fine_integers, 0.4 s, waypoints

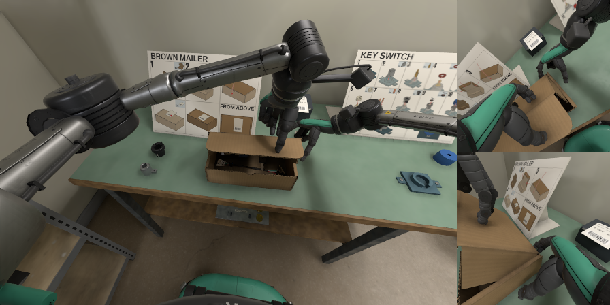R 551 -132 866, -36 44 -82, 78 63 0, 86, tips 15 -4 125, 23 97 125, 6 97 125, -10 41 66, -22 39 60. L 457 -57 991, -29 5 -96, -96 0 29, 70, tips 15 -4 124, 24 -89 125, 7 -90 125, -10 -41 66, -21 -39 59. Base. Head 9 43. Camera 127 12 1310, 64 11 -76, 15 -99 -2
55079,-13209,86643,-11050,-23211,-3470,8594,1487,-369,12472,2335,9745,12543,611,9707,12513,-1002,4052,6565,-2157,3864,5975,45719,-5733,99051,20796,-20879,-3656,7029,1474,-415,12396,2372,-8934,12512,656,-8954,12528,-1011,-4060,6591,-2108,-3945,5922,0,0,0,1486,7588

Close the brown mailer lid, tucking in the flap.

55126,-13259,86685,-11180,-23155,-3449,8546,1493,-363,12474,2349,9707,12552,607,9718,12514,-1005,4058,6569,-2133,3860,5979,46214,-5659,97051,22271,-22212,-1125,7042,1485,-405,12364,2370,-8945,12512,654,-8964,12530,-1016,-4062,6536,-2077,-3943,5922,4,37,-9,1465,7589
